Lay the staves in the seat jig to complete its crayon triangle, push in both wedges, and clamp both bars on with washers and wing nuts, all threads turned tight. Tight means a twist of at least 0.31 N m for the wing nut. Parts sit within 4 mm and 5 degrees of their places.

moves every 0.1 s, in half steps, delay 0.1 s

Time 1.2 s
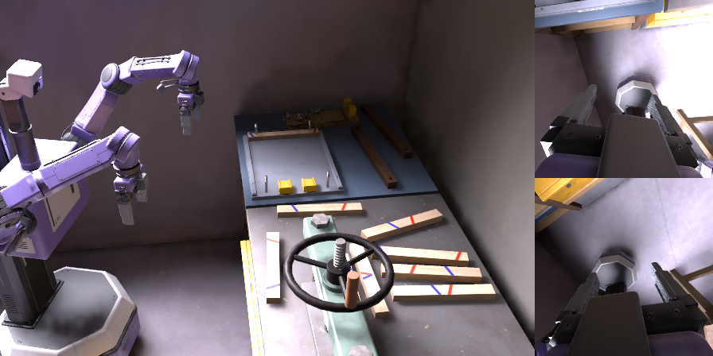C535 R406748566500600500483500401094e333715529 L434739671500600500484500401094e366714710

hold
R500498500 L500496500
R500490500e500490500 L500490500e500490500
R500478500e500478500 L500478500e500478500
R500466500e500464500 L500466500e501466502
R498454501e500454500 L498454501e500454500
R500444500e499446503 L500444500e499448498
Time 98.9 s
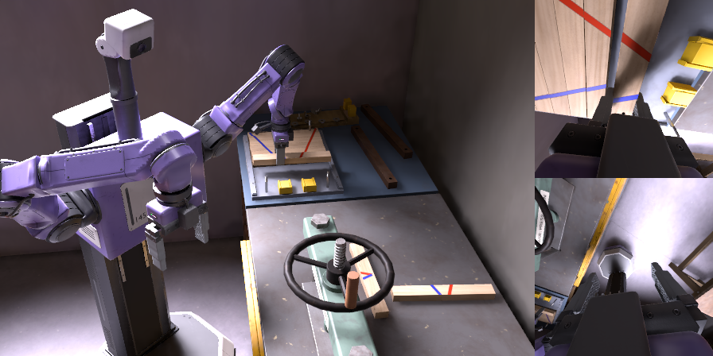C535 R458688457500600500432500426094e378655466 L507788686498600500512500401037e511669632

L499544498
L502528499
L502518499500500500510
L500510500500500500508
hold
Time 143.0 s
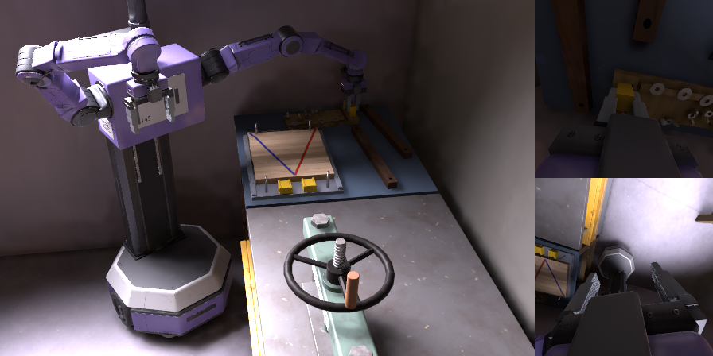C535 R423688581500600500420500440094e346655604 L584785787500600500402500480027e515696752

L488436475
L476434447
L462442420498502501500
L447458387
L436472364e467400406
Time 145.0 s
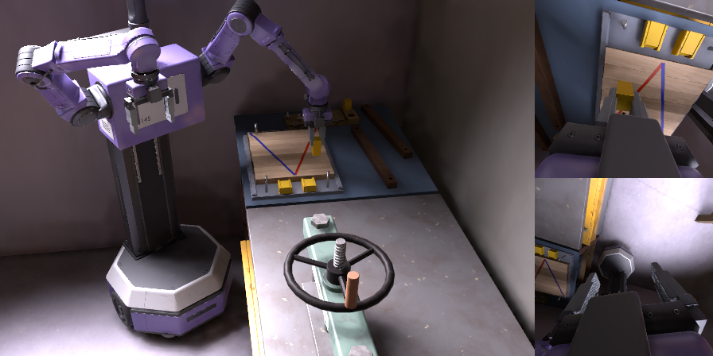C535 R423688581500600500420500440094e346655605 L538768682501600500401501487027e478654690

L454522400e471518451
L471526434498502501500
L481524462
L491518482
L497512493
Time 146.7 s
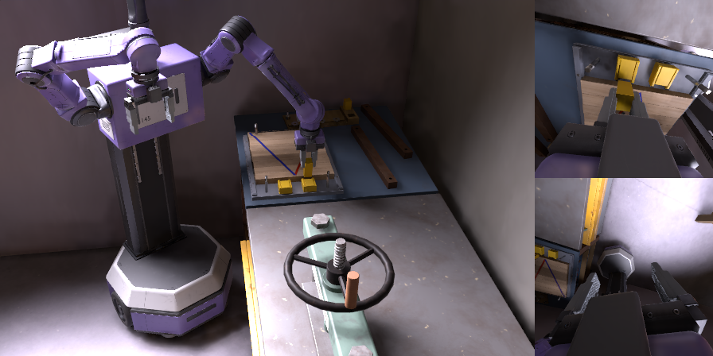C535 R423688581500600500420500440094e345655604 L532777666499600509401500488027e475663677

L501526502
L501524502
L501520502
L500516500
L500510500
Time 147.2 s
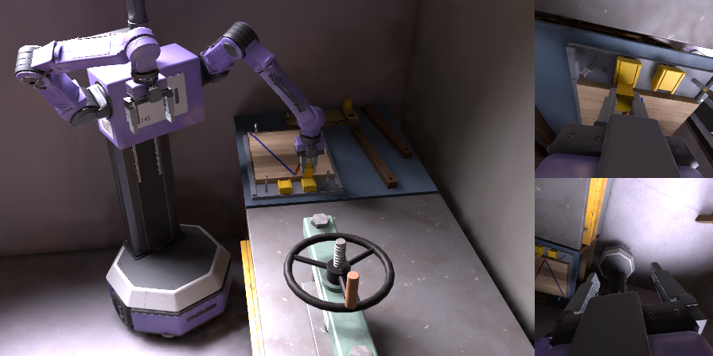C535 R423688581500600500420500440094e345655604 L532782667499599511401500488027e477667675

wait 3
L502502499
L502500499
hold
L502500499500500500522
hold
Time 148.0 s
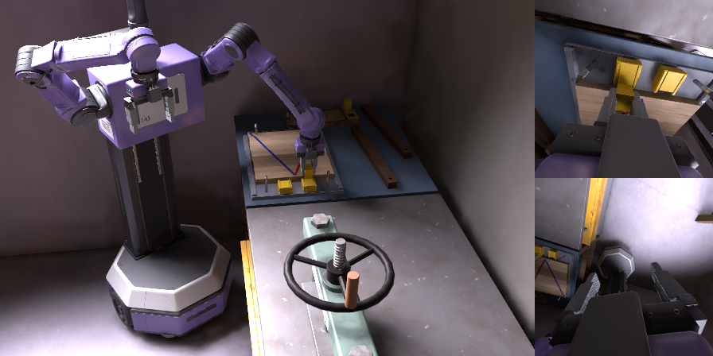C535 R423688581500600500420500440094e345655604 L532783667499599511401500488033e477667675

L500500500
hold
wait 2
L500494500
L500488500
L500476500
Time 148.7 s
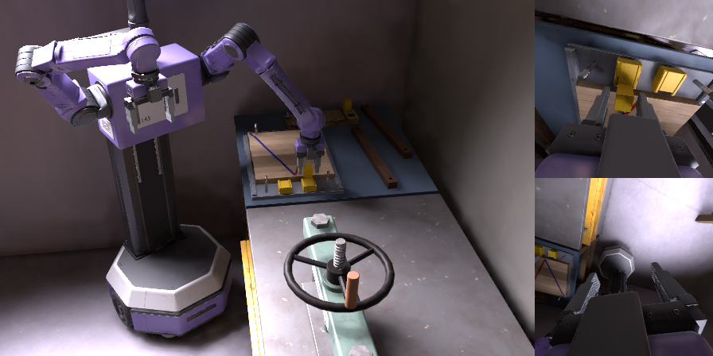C535 R423688581500600500420500440094e345655604 L532783667499599511401500488049e477667675

L501464504500498500500
L506452515500490500500
L512444532498478501500e486472520
L523448562496456500500
L532456591495436498500
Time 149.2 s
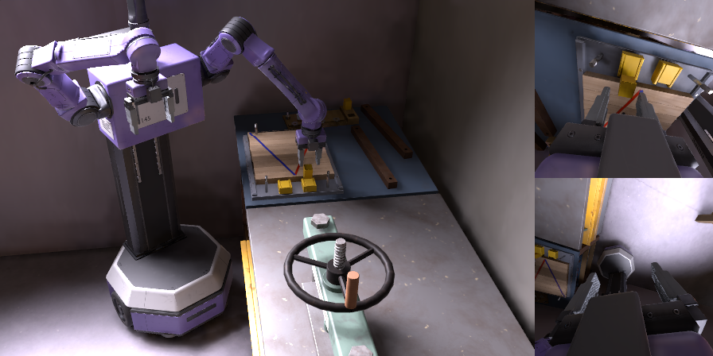C535 R423688581500600500420500440094e345655604 L533775669498599511402500482049e475663677

L545468620492416496500
L552480639492402496506
L557488652493394494500e554494548
L560492655493390494500e556502547
L562492658495390491500e557508545
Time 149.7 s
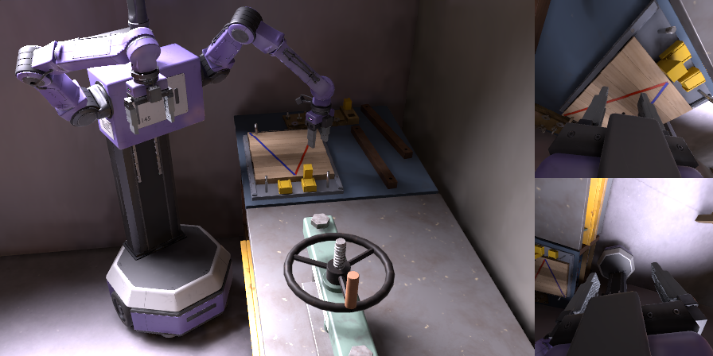C535 R423688581500600500420500440094e345655604 L544769697497600502436500423055e483659688

L562492658496390491500
L562492660498390490500
L562492660500390489500
L562492660503390490500
L562492660503390490500e563536547
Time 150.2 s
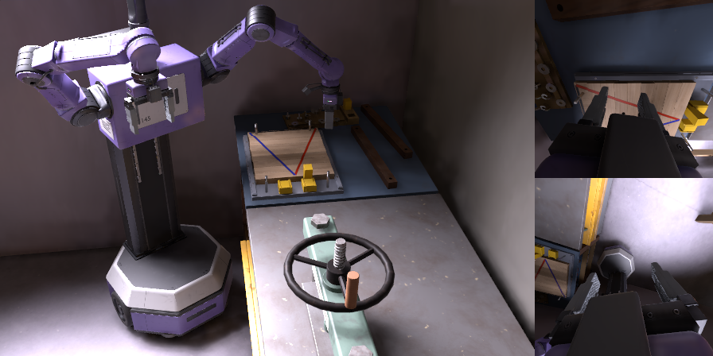C535 R423688581500600500420500440094e345655604 L556767729502600500508500400055e495662699

L561492663505388490500e565546548
L561490663507388489500e564552551
L562490665507390491500e563558560
L561490663510390492500
L561492663511390494500
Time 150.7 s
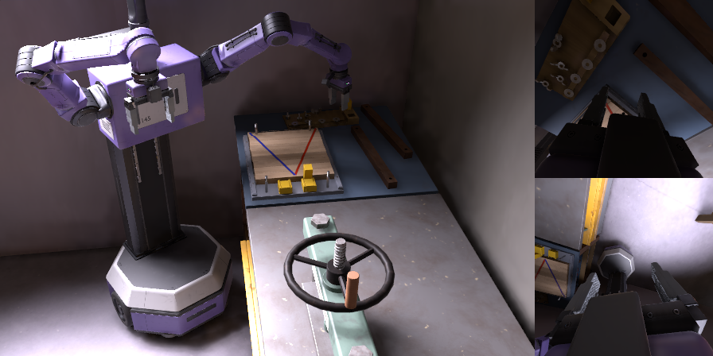C535 R423688581500600500420500440094e345655604 L568766762506600506576500435055e508672710

L559494662511390494500
L557498656511394496500
L553504647509402496500
L544514622510418498500
L533520594508436499500
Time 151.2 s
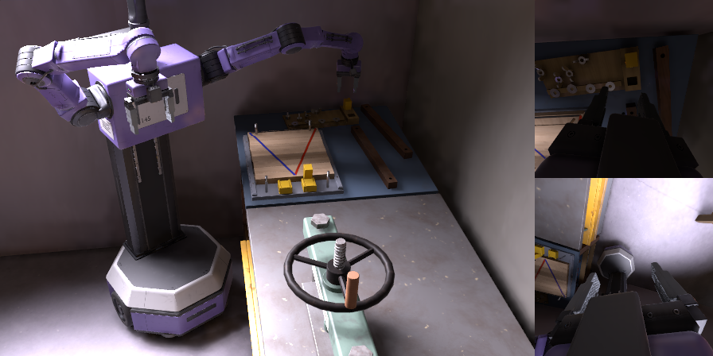C535 R423688581500600500420500440094e345655604 L579766792499599515600501500055e518689732

L520522559506460498500
L512520532504478499500
L507514512
L503510503
hold
